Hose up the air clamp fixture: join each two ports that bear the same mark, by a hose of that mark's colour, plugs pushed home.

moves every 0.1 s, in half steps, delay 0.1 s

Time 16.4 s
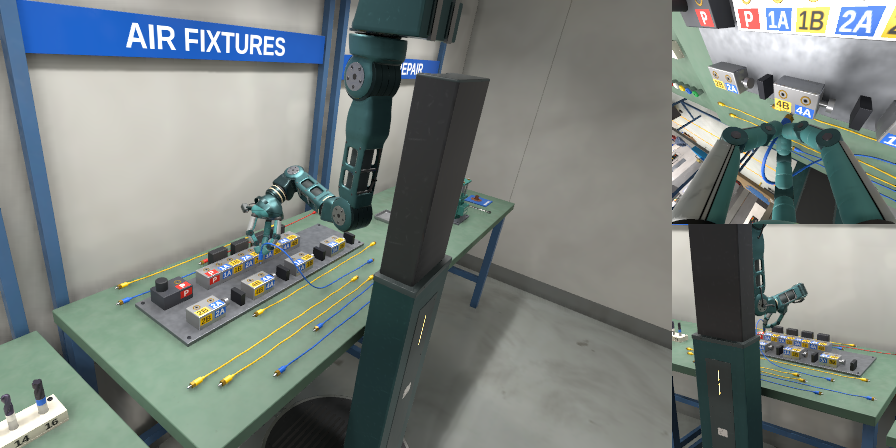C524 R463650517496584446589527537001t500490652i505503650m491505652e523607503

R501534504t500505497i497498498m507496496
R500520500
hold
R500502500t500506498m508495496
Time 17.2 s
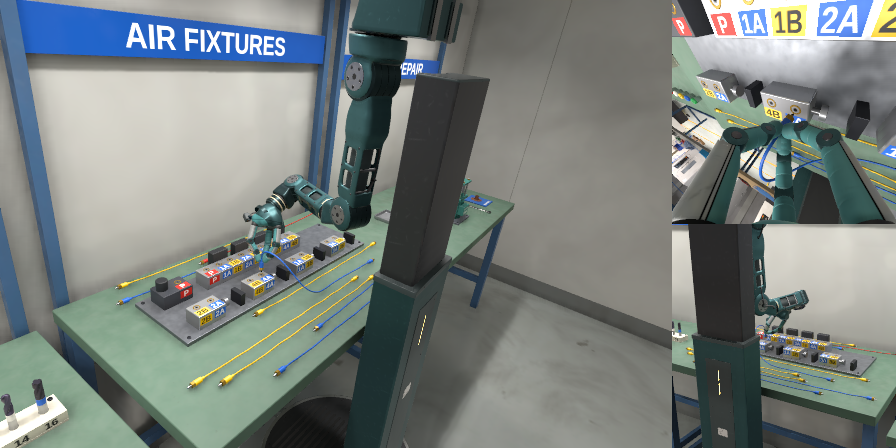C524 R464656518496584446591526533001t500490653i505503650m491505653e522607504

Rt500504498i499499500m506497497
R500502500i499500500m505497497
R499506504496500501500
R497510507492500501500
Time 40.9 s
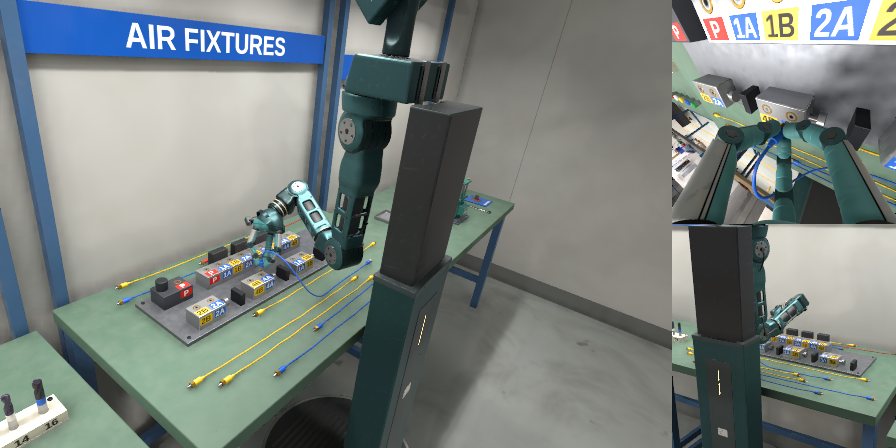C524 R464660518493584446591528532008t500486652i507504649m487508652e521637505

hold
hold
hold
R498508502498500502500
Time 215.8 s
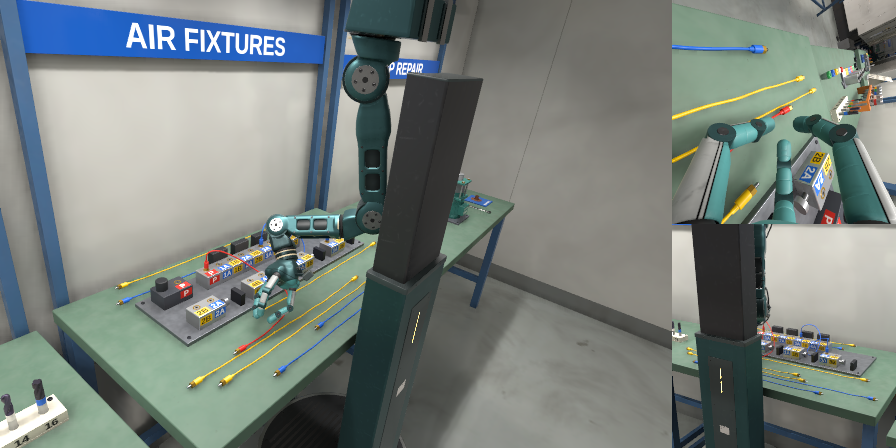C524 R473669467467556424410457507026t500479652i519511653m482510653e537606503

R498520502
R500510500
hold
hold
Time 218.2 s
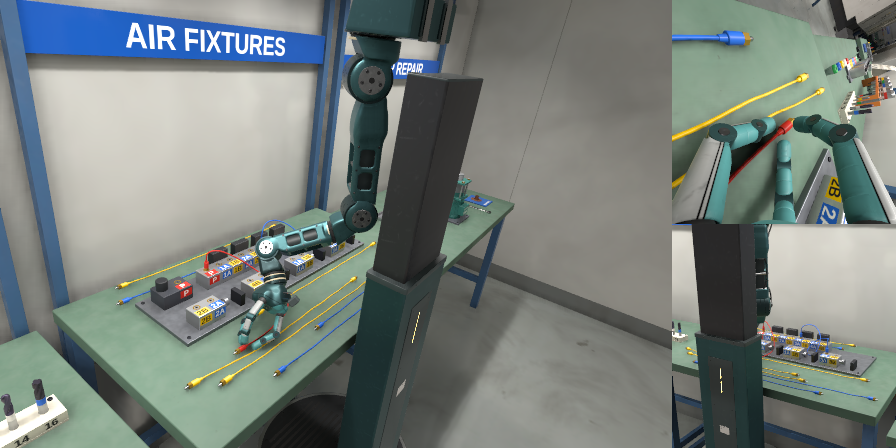C524 R466678453465556425410459511025t500480652i519511653m482511652e528607506

Rt500495502
hold
hold
R497504494500508500500
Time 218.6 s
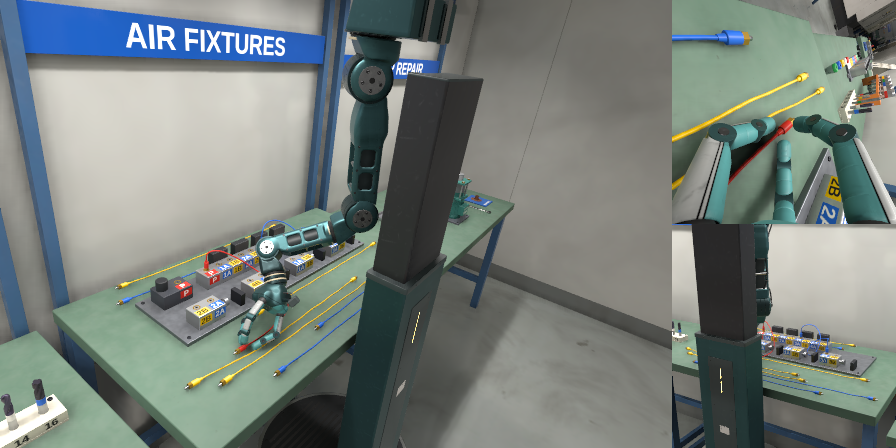C524 R466678453465556425410459512025t500479652i519511653m482511652e528607506

R495504491500516500500
R492504487500520500500m498501501
R490504487500522500500
R492504485500522500500t500495502
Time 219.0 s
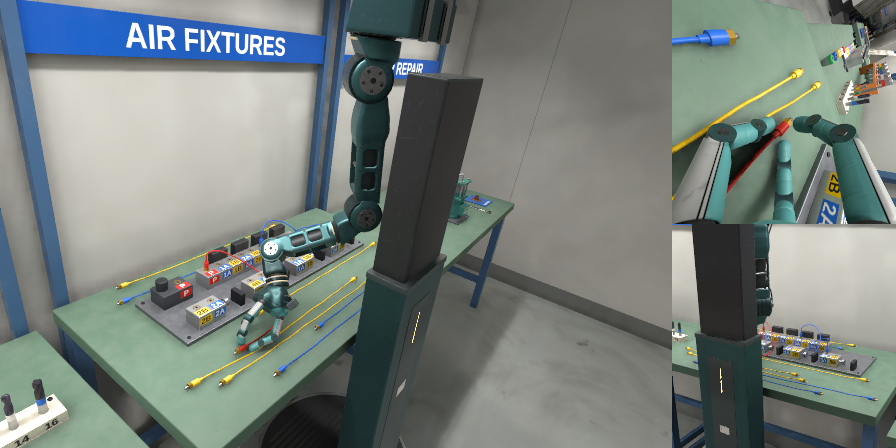C524 R465678452457556429411459521026t500479652i519511653m481511653e530607507

R492504487502520500500
R495504491502512500500
Rt500501501i497498500m502499500
R500506500t500505500i495497500m505497500
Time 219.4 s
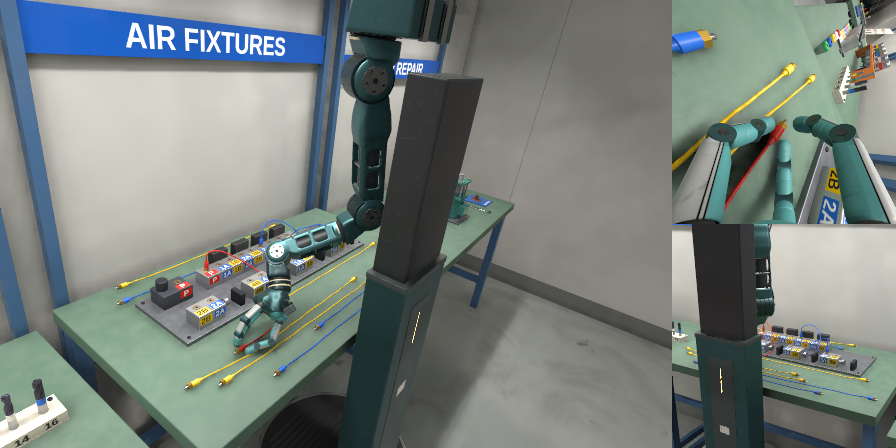C524 R463678450449556435414458531026t500479653i518511653m481511653e533606509

hold
R500506500t500505500i495497500m505497500
Rt500502499i497498498m503498498
R502504502t500505498i493496496m506496496
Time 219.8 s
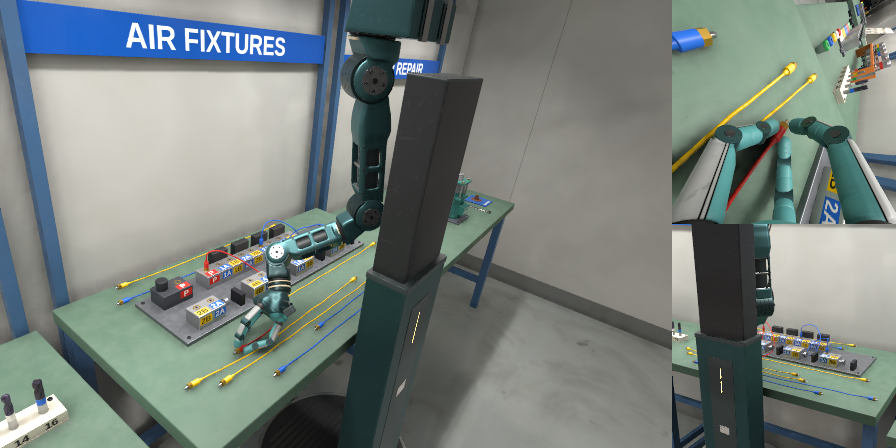C524 R463679450449556435414458531014t500485652i513508653m486508653e533606509

Rt500507496i490494494m510494494
Rt500507497
R500500500
R500498500i499499500m508495497
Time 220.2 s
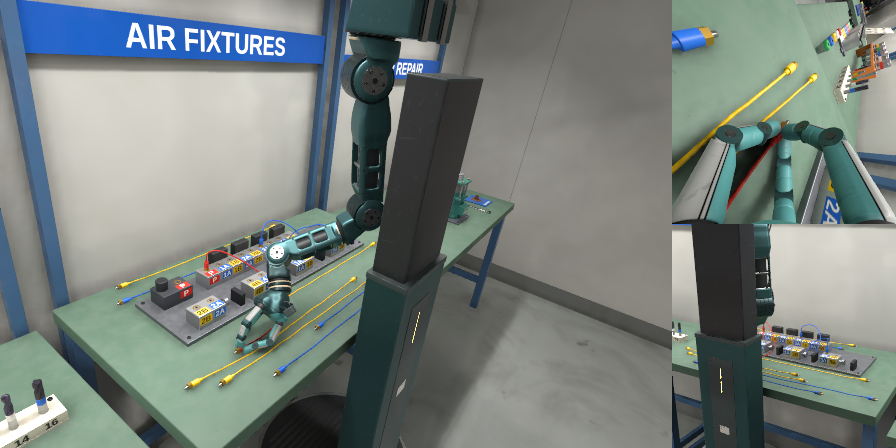C524 R463679450449556435414458531005t500486651i504502647m488507651e533606509

R500494500t500505498i501501501m507496497
R500482500t500502499i505503503m503498499
R500472500
R500466500
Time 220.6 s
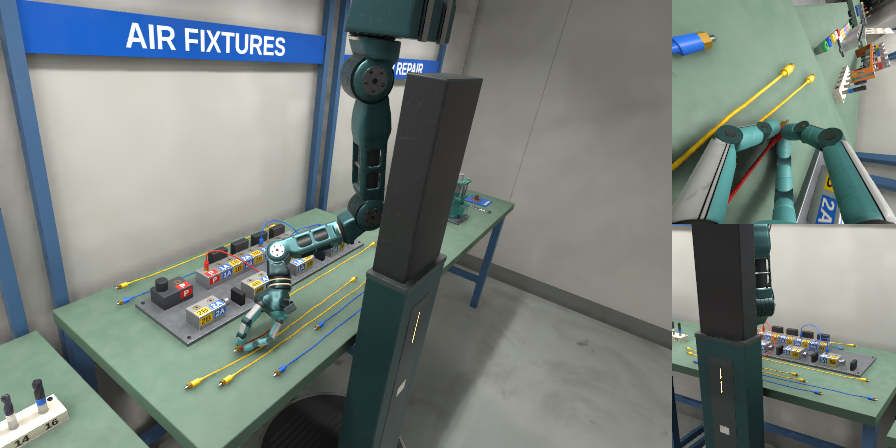C524 R464676450449557435414459531007t500486652i506503649m488507652e534606509

R500464500
R500470500
R500480500
R498490500
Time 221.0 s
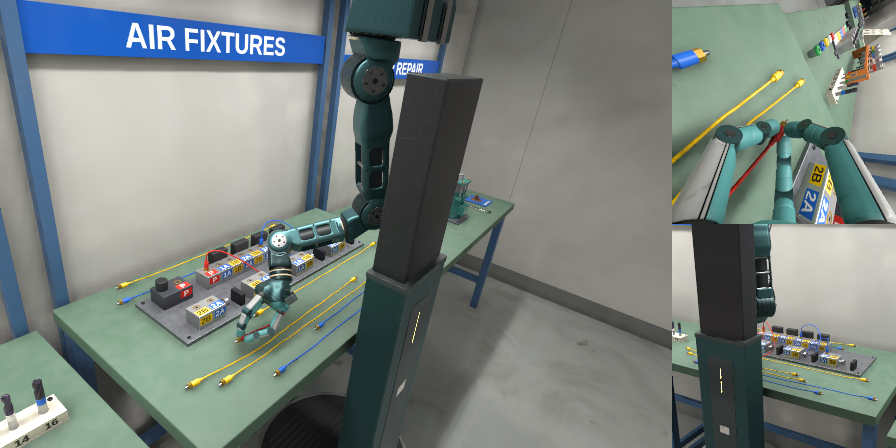C524 R464670450449557435414459531009t500485652i508505650m487507652e536606510

R500496500
hold
hold
R495480509501506496500
R487456522503514492500
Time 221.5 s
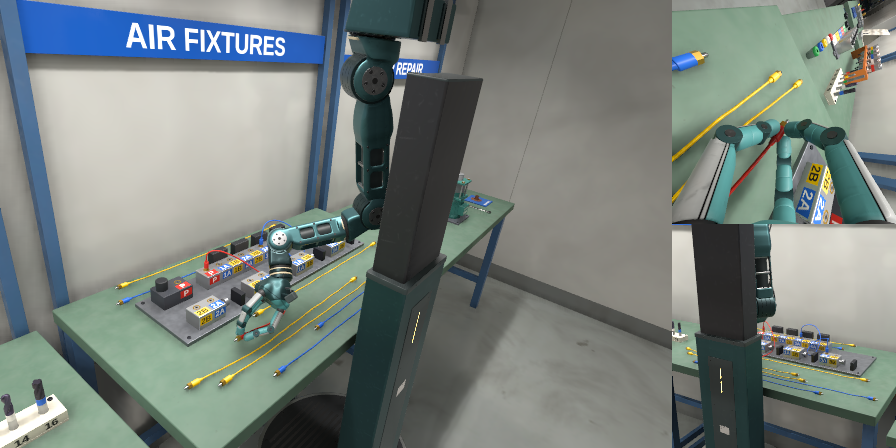C524 R464669450449557435414459531009t500485652i508505650m487507652e537606510

R476438546508528483500
R467430565510540474500
R458426585513550468500t500504498i499499499m504497497
R450434600517554465500t500505498i498499499m506496497
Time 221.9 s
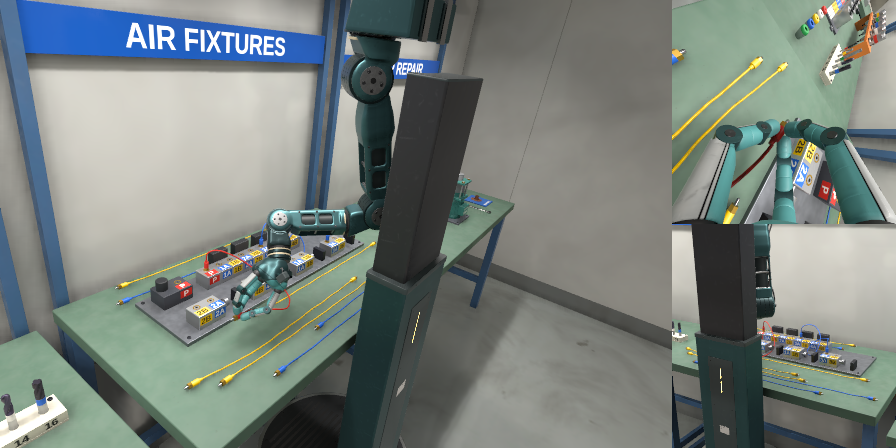C524 R459658459446566448417467544009t500485652i508505650m487507652e540605509

R446460611519556465500t500506497i497498498m507495496
R444488615519554467500t500507497i496498498m508495496
R449524607518546473500i496498497m509494495
R457550589515534480500t500507497i497498498m508494495
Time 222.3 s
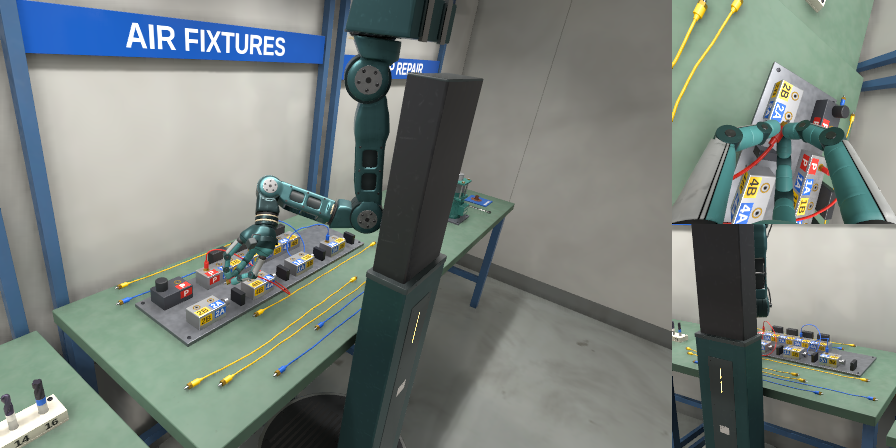C524 R449649482450583478432478570006t500486651i506503648m488507652e531607505

R474564556510520488500t500507497m509494495
R488564528507510495500
R499550510
R505534503
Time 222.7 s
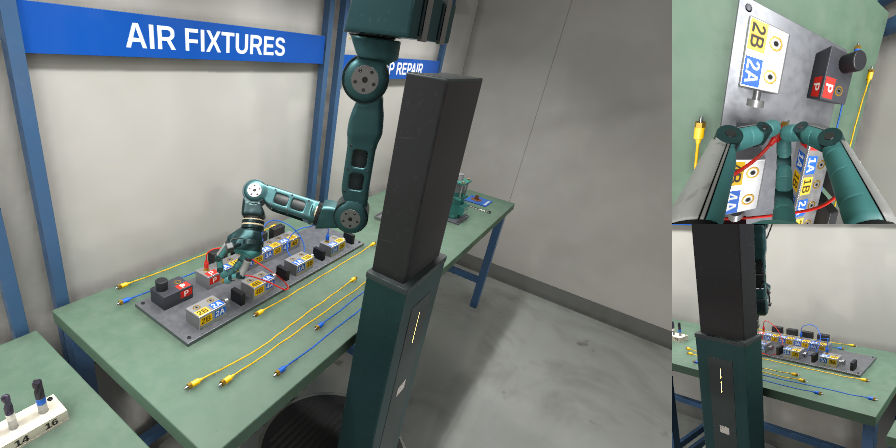C524 R442661495456590493443479579004t500486652i503502647m488507651e523607505

R506518501t500506497i501500501m507495496
R502508500t500503499i504502503m503497499
Ri505503503m502498499
Rm502498499
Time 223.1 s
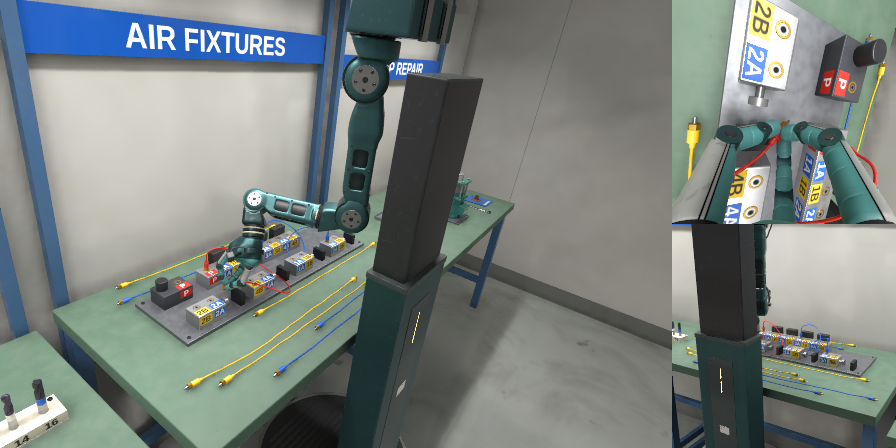C524 R443666496456590493443478579005t500486652i504502648m488507652e524607505

Rm503497498
R500500500m503497498
hold
hold
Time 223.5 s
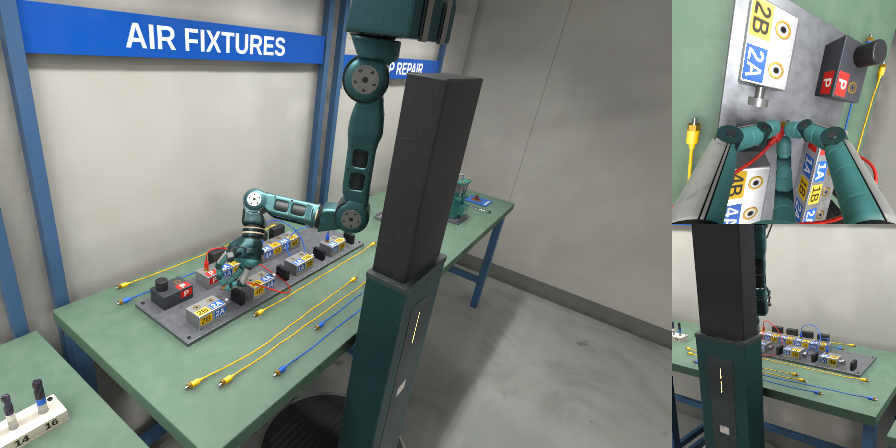C524 R443666496456590493443478579009t500486652i508505650m487508652e524607505

R504504499500500498500t500502499m503498499
R506506499
R506508501
R506508501
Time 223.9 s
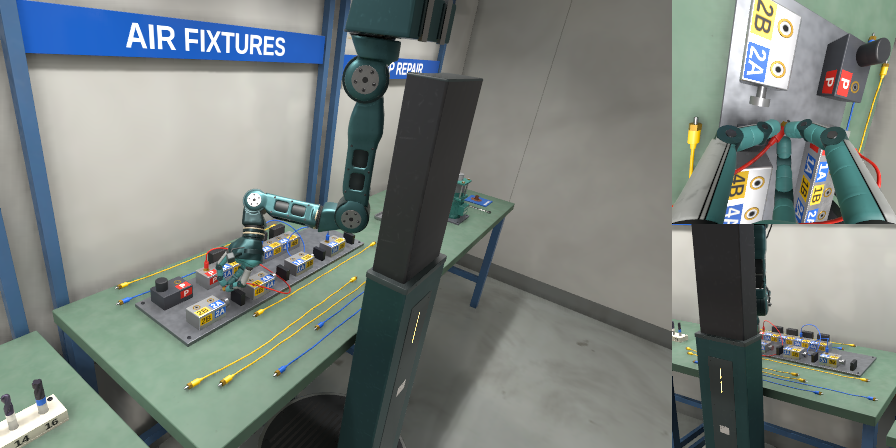C524 R443667496457590493443478579009t500486652i508505650m487508652e524607505

R508508501
R508510501i501501501m502498499
R508512501m502498499
R508512501t500501500
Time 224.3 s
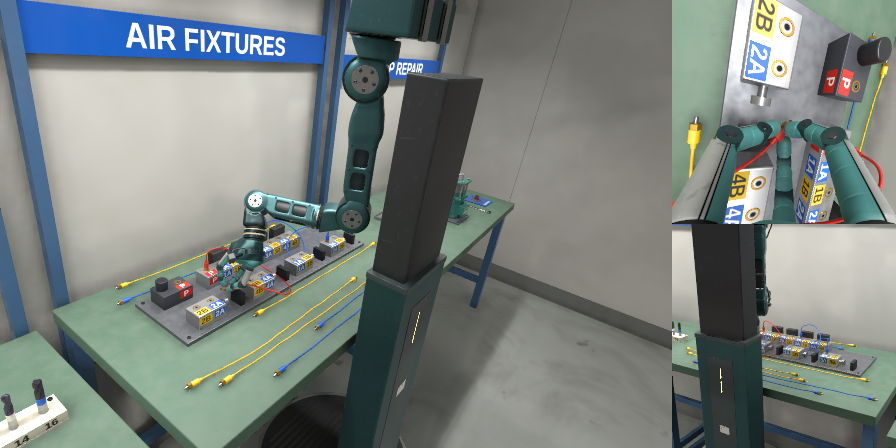C524 R444667496456590493443478579009t500487652i508505650m487508652e524607505

hold
Rt501500500i498499499
Rm502499499
hold
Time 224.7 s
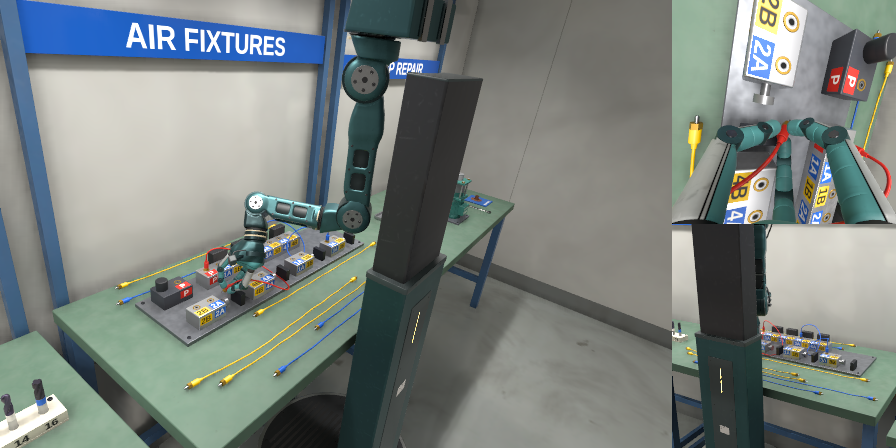C524 R444668496456590493443478579011t500487652i511507652m487508652e525607505

Ri498499499
hold
Rt500502499i492496496m505498498
Rt500512494i480489487m517491490
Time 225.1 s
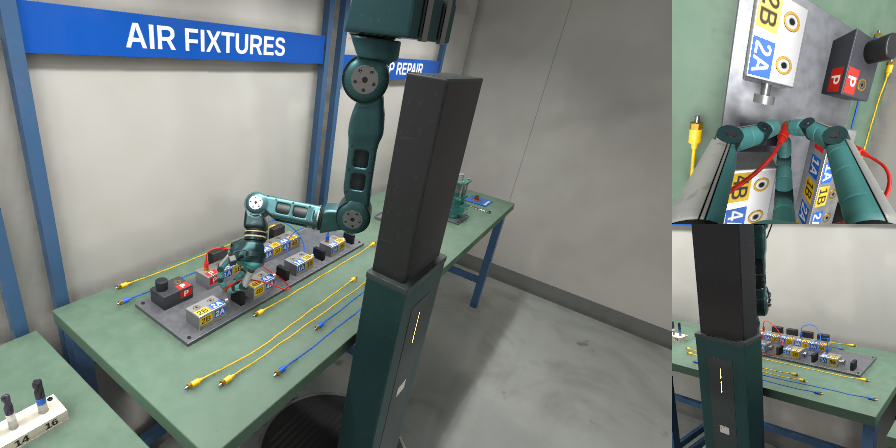C524 R445669496457590493443478579011t500486652i512507652m487507652e525607505

Rt500523485i471483476m530483476
Rt500529480i465480468m536479467
hold
Rt500526482
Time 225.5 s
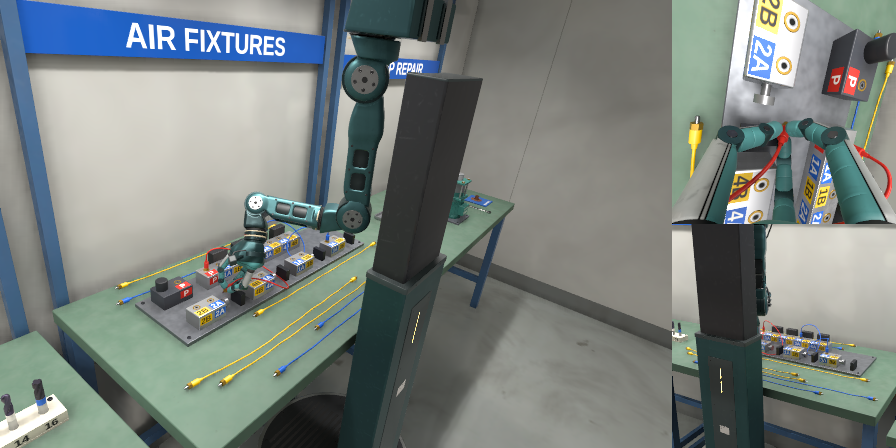C524 R445669496457590493443478579006t500489650i510505650m489506651e525607505

R500496500
R494480499
R487458496
R482432486498502500500t500521486i472484476m531482475
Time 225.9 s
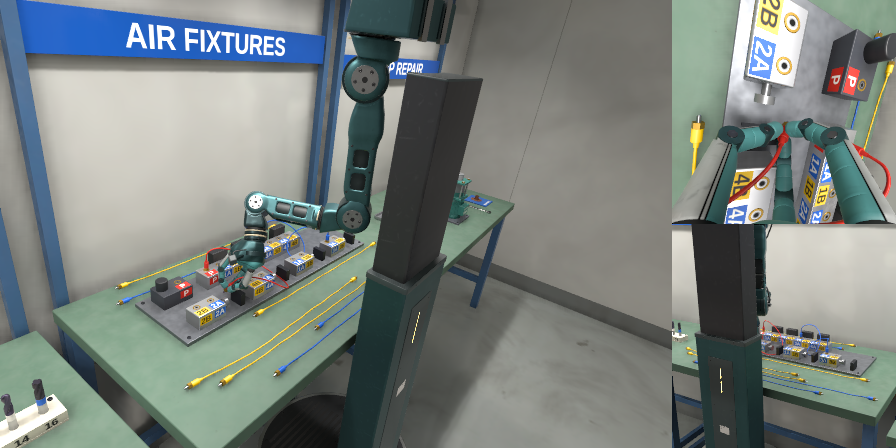C524 R444667496457590493443479579006t500490650i509505650m489506651e525607505

R480410475494506501500t500518489i476486481m526485480
R477394455488516498500t500519488i474485479m528484478
R473388439479526493500t500522486i471484476m531482474
R451398442473542484500t500525483i468482471m534480469
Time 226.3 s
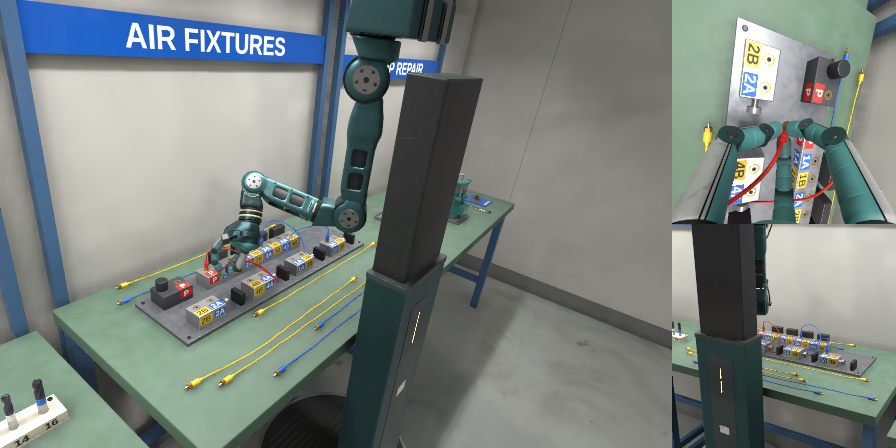C524 R441650490457590492447482583006t500489650i509505650m489507651e521607505

R431418460472556472500t500526482i466481469m536480467
R418444482472562462500i466481469
R417468498472562458500i467481469
R419490514474564457500
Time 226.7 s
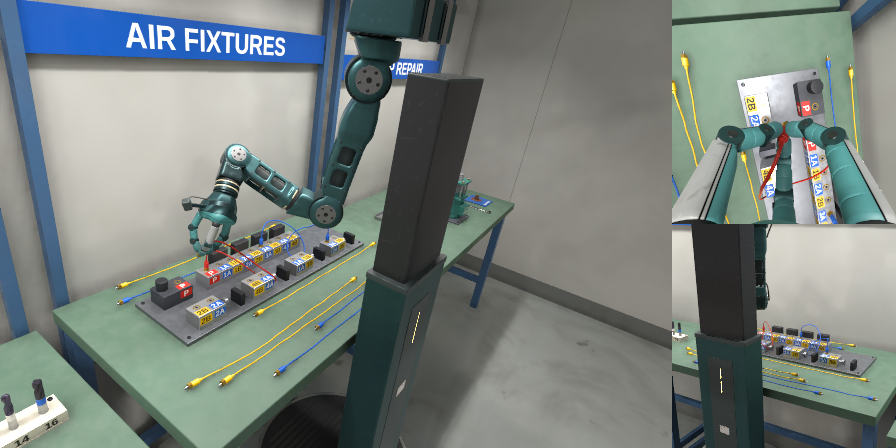C524 R429632481470595488480506598006t500490650i509505650m489506651e502605505

R423506523475564455500
R432528534477562455500
R440548545479560457500
R457574553486552462500
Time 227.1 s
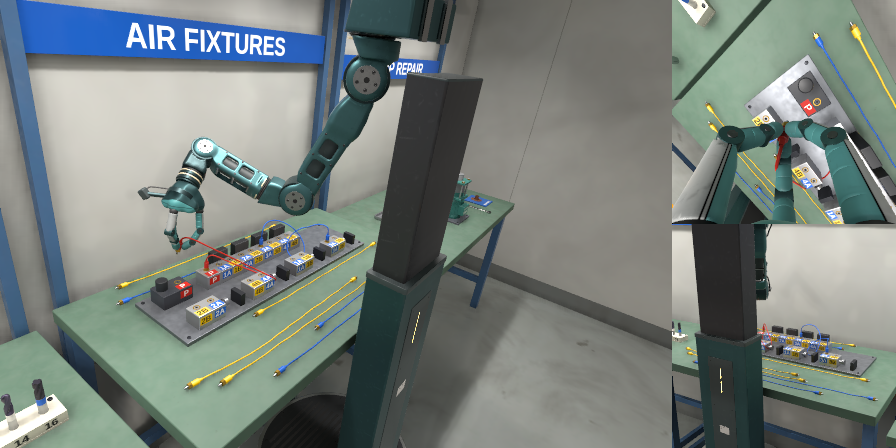C524 R414634485495598479529522593006t500490650i509505650m488507651e484599508

R476592554492540471500
R494594541497524482500
R504582526501512492500
R506558511502504498500
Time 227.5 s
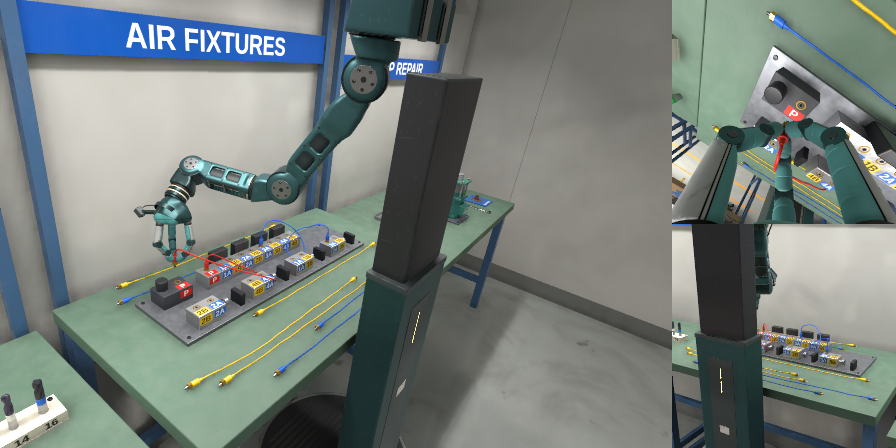C524 R408651495510595470559518579006t500490650i509505650m489507651e477595514

R505540503
R502522500t500524483i469482472m533481471
R500510498t500519488i474485480m527484479
Rt500518489i475486481m526485480
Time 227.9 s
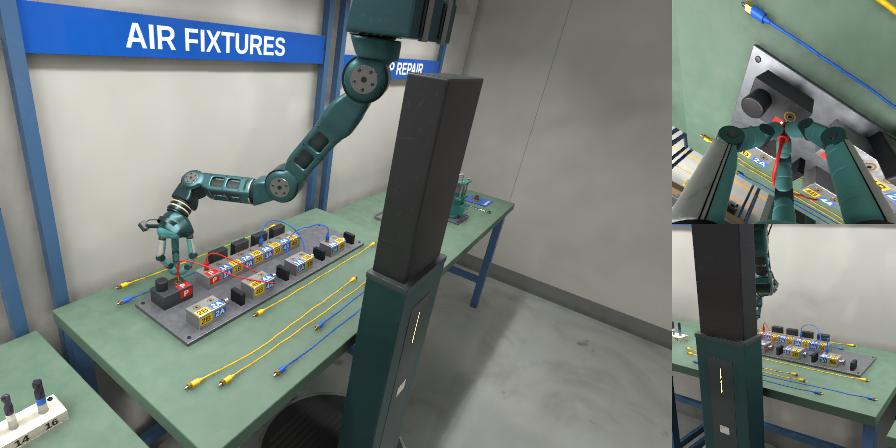C524 R409660496511595471561517578006t500490650i509505650m489507651e476595514

hold
hold
hold
hold
R500500498521500505500
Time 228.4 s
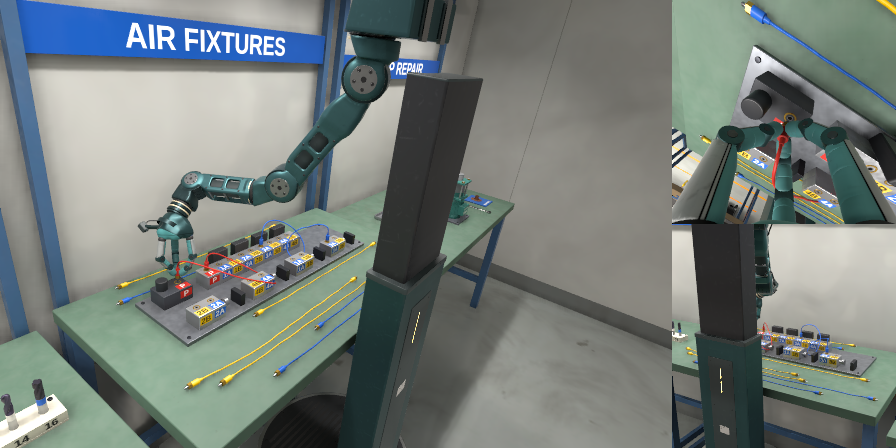C524 R409660496510595471560517578006t500489650i509505650m489507651e476595514

R499502496540500508500
R501502494531500508500t500520488i474485479m528484478
R502502498513500504500t500518489i475486481m526485480
R500502500
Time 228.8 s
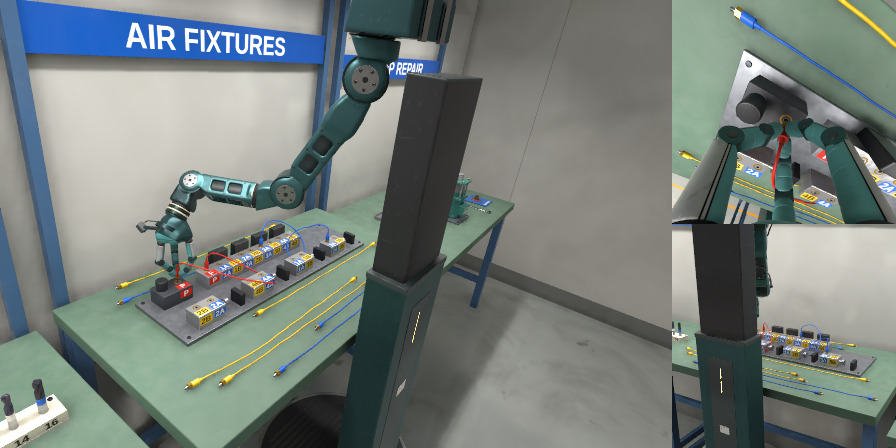C524 R408661496506599489560505580006t500489650i509505650m489507651e481597510

R500506502
R500508502
R500508500
R500506500
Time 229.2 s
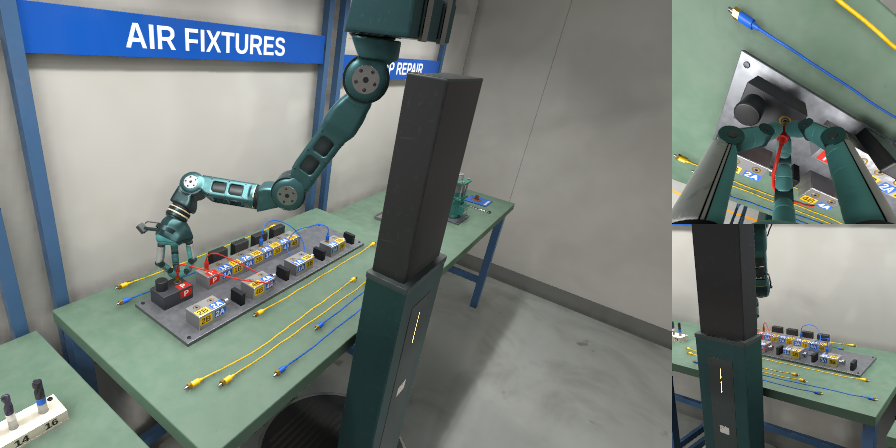C524 R408662496506599489560505580006t500489650i509505650m489507651e481598509

Rt500521486i472484477m530483476
R500506500t500524484i469482473m533481472
Rt500527481i466481469m535480468
hold
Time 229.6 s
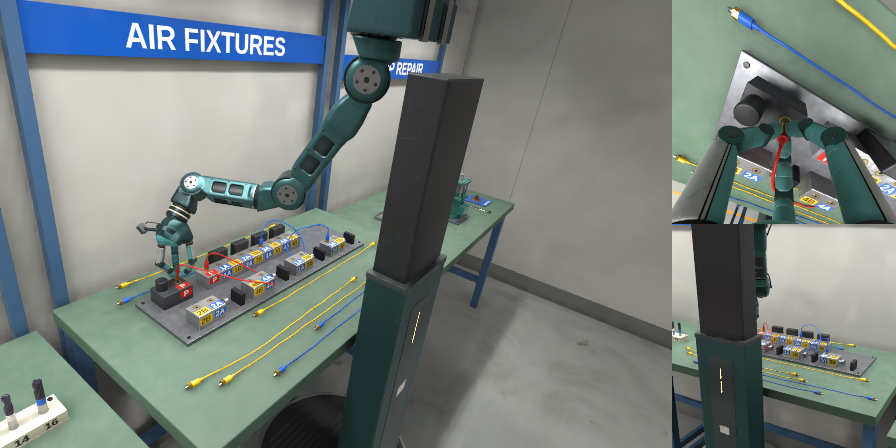C524 R408662496505599489560505580006t500490650i509505650m489507651e481597510

hold
R500512500
R500518500
R502522502
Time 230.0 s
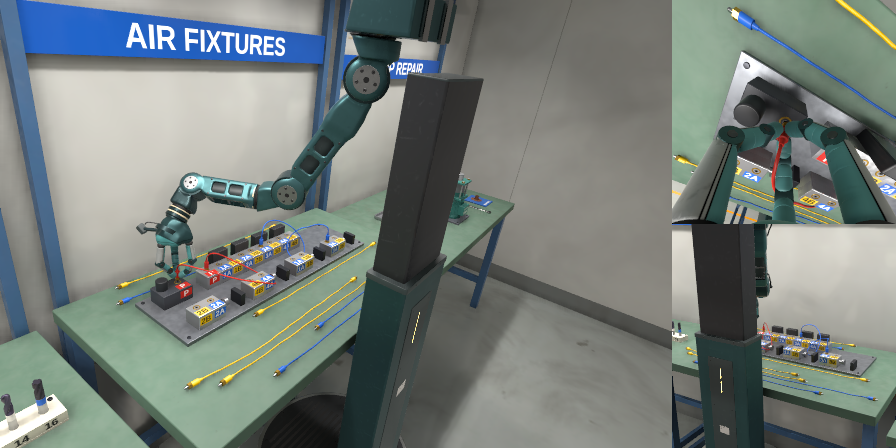C524 R408662496505599489560505580006t500490650i509505650m489507651e481597510

R502528502
R502532502
R502536502
R504538501
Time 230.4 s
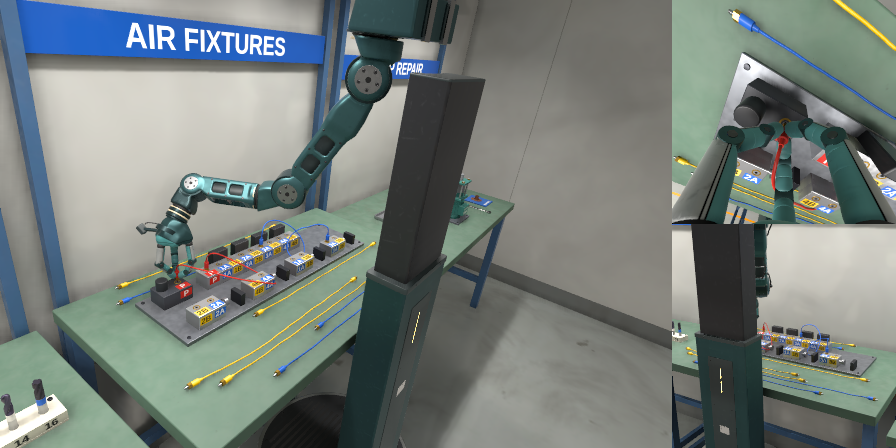C524 R408662496504599489560506580005t500490649i509505650m489507650e480597510

hold
hold
R506538499
hold
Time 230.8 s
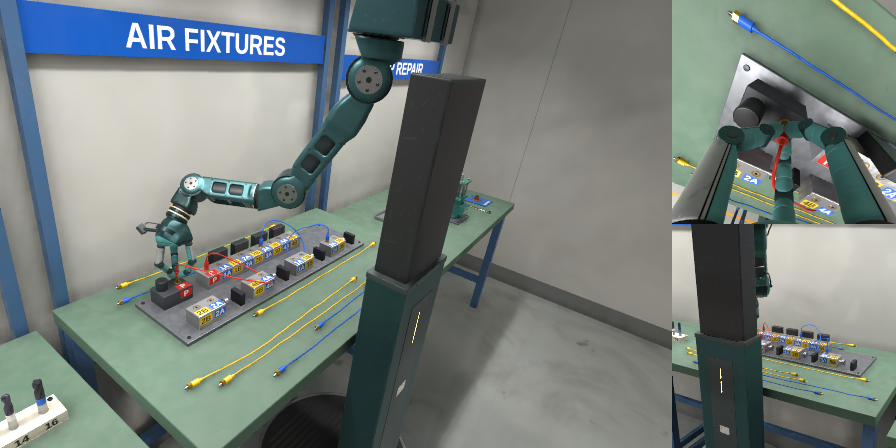C524 R408663496504599489560506580005t500490649i509505649m489507649e480597510

R506536499
R502514502
R502502502
R502496502
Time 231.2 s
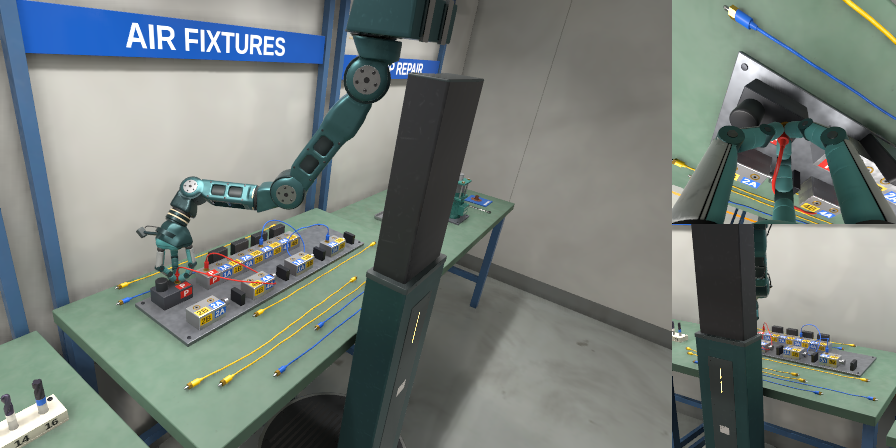C524 R408665496505599489560506580005t500490649i509505650m488507650e480597510

R502492502
hold
hold
hold
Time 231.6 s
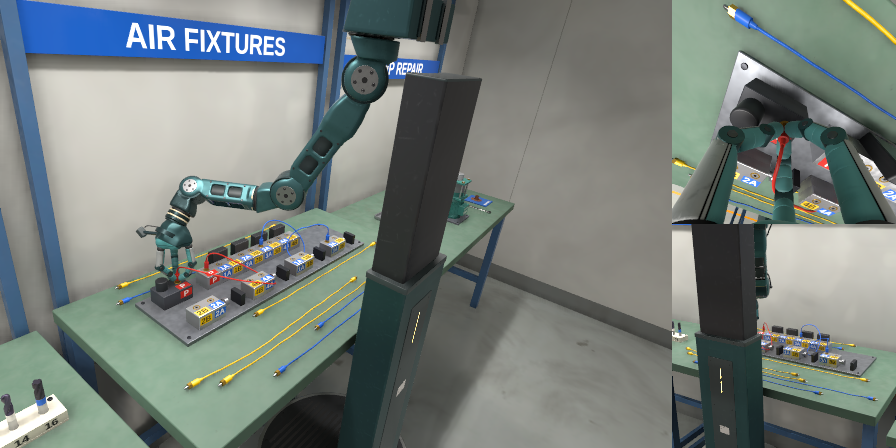C524 R408664496506599489560505580006t500490650i509505650m488507650e481598509

R502496502t500523484i470482473m532481473
R500498500t500512493i483490487m520489487
Rt500497501i500500499m502499499
R500494500t500491503i507504502m495503502
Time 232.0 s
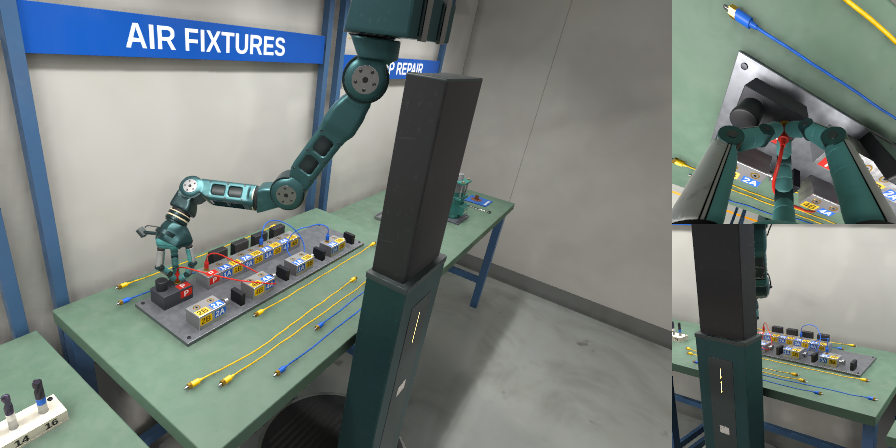C524 R408664496506599489560505580007t500489650i509505650m488507651e481597509

R500478500t500488503i510506502m492505502
R498458502t500489502i510506502m492505502
R496432511t500496500i505503501
R490410518500498500500m496502501
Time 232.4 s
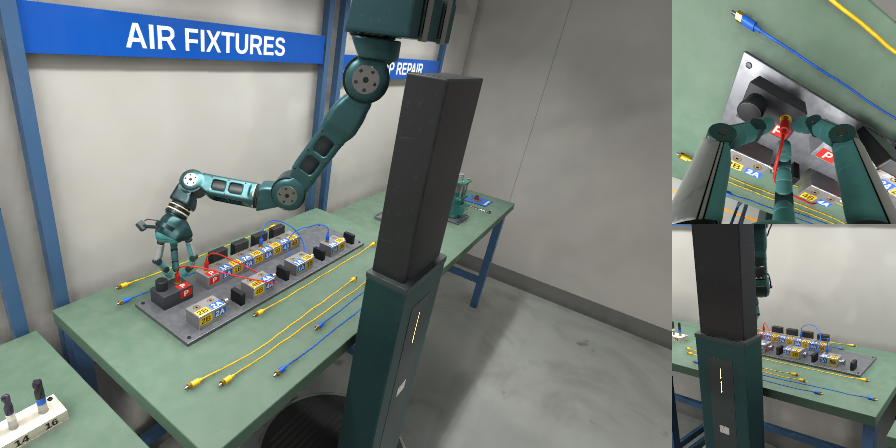C524 R408658496505599489560505580028t500477653i519511652m481511653e481598509

R474388514501488508500t500502500i499499500
R458376504503476518500m501499500
R448374487504466526500m502499499
R442376474502458530500m503498499
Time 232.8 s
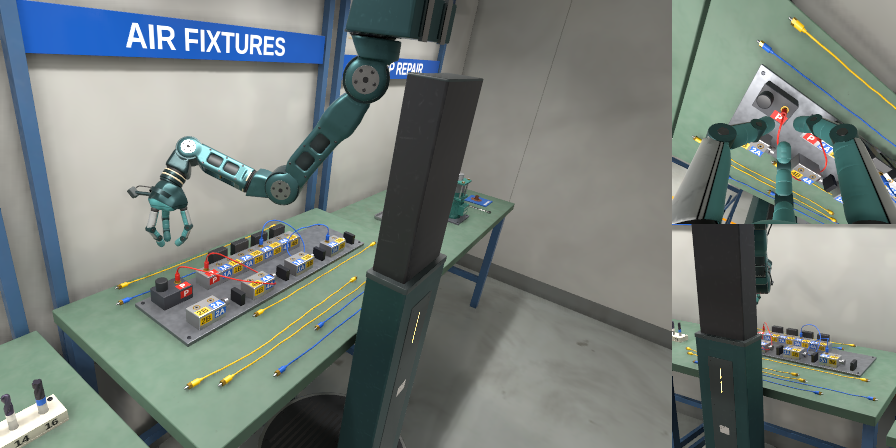C524 R402635498497600491550509586028t500479653i519511652m479512653e477595511

R440378466503454532500
R440378462503454536500
R444384462505454536500
R448394465505458534500
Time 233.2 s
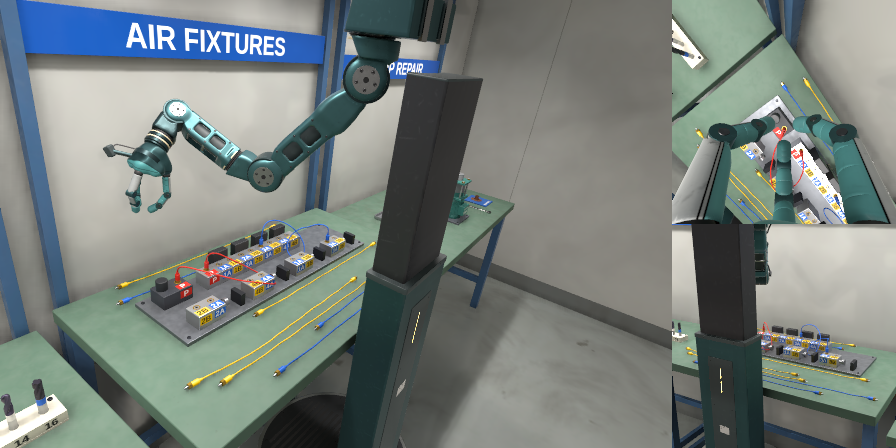C524 R389609491476596489516515598026t500479653i519511652m482511652e465587510

R457408468502462530500
R464424473502470524500
R473444482503478518500
R482460486502484514500
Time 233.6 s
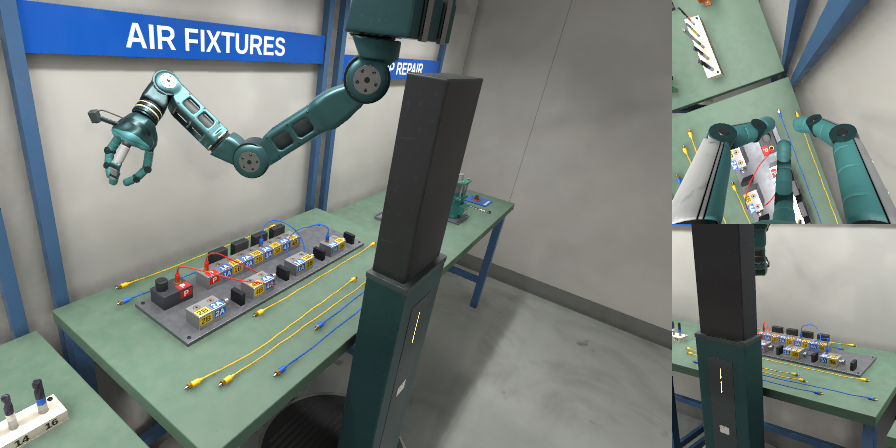C524 R380590484461590483488513598026t500479653i519511652m482511652e456578509

R491480493
hold
hold
hold
R500504500
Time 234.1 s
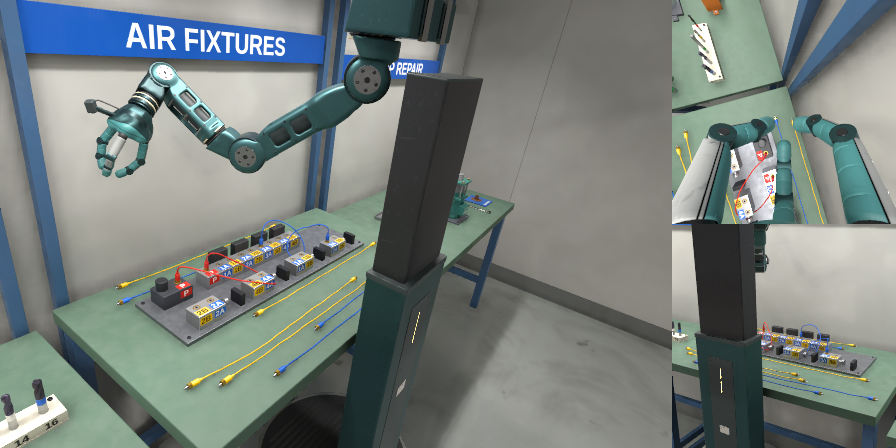C524 R378587483458589482483512598026t500479653i519511652m482511652e453575508

R500510500e502512500
R502522500e500524500
R502534500e500536500
R500542500e500542502
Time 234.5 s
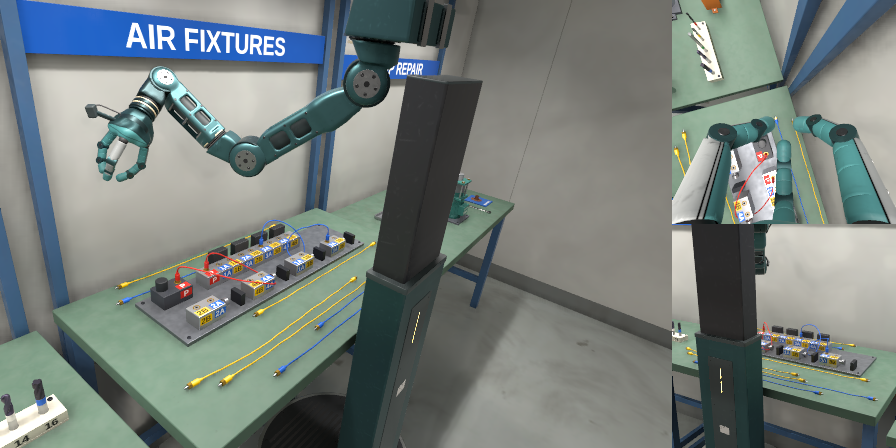C524 R378590483458589482483512598026t500479653i519511652m482511652e454577508

R500552500e502548502
R500556500e504550501
R500550500e504548501
R500544500e500544502
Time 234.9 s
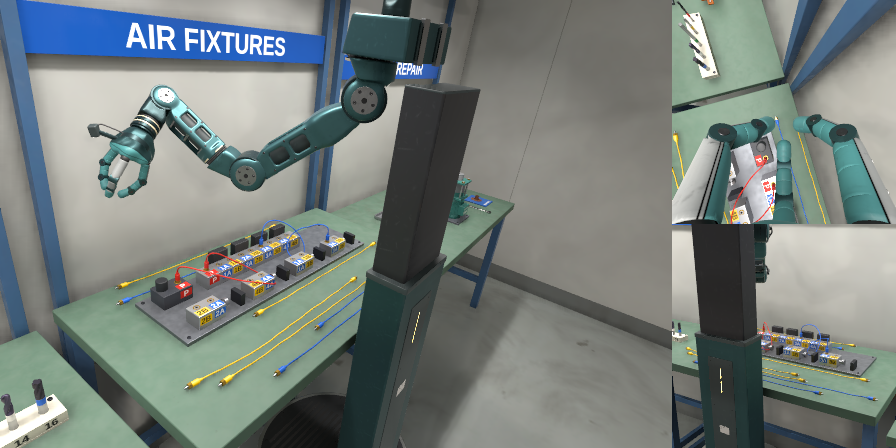C524 R378601483458589482483512598026t500479653i519511652m482511652e454587508

R500542500e500544502
R500544500e500544502
R500544500e502544502
R500542500e500542502
